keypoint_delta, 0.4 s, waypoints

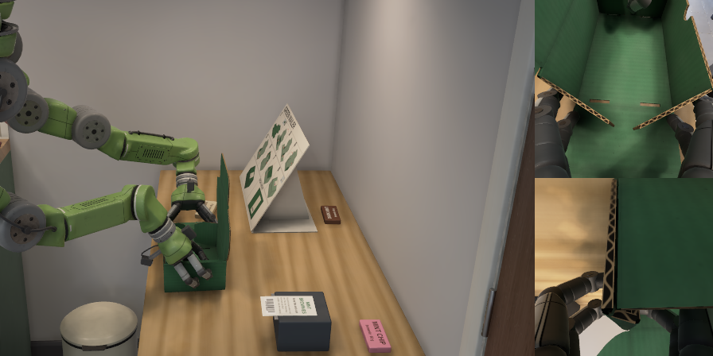R -116 827 1415, 59 80 10, -16 -1 99, 5, tips 18 -11 128, 18 11 125, -18 10 129, -18 -11 129. L -172 834 1630, 13 71 -69, -98 -1 -20, 126, tips 18 85 141, 18 -79 144, -18 -67 148, -18 65 146. Base. Camera 861, 2 37 93, 100 -4 0

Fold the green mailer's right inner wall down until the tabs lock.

R500516502496502504498503493t500507497i500493497m500485491r500517490 L498508498500500500500498499t500500500i500503502m500512502r500491502 B500500500
